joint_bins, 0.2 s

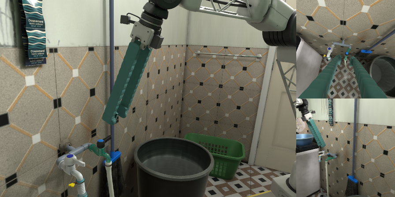R joints -3 32 55 -18 79 49, 1084 -78 991, 25 -29 -92, -72 -70 3, 46. Torso joints 100. Camera 1232 612 1240, -34 -90 -27, -94 35 4

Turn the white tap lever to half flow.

120 140 115 121 131 146 62 128
